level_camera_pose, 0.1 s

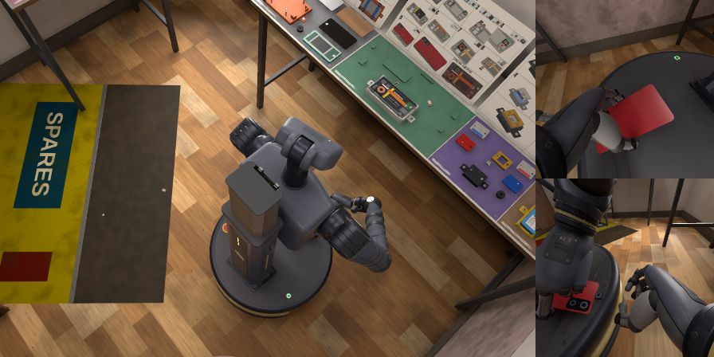R 325 1885 668, -56 77 -32, -54 -4 84, 13, tips 17 27 106, 18 66 108, 6 43 74, -10 40 65, -21 39 59. L 218 1874 573, -42 88 -24, -70 -15 70, 65, tips 15 -5 124, 23 -88 125, 6 -82 125, -10 -43 56, -22 -41 51. Base. Camera 2164, 3 92 40, 100 -4 0
R581971417444577468446496584013t500500500i500500500m500500500r500500500l500500500 L554969393458588476430485570065t500500500i500500500m500500500r500500500l500500500 B500500500

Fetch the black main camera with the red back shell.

Ri499500500m500500499l501500499 L555969396456588480435484574050t501490500i500506500
